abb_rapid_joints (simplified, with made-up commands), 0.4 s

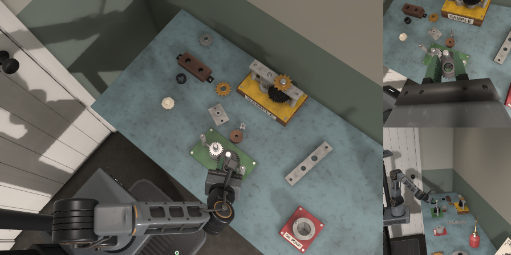R joints 46 4 118 -115 -61 -112, 444 -187 183, 72 40 -57, 50 -87 2, 28. Torso joints 429. Base. Camera 287 -322 1251, 16 26 -95, 65 -76 -10
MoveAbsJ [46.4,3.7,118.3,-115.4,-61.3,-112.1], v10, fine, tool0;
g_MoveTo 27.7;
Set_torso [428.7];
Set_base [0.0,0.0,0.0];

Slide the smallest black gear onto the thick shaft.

MoveAbsJ [42.1,4.6,117.5,-114.0,-58.0,-110.4], v80, fine, tool0;
g_MoveTo 0.3;
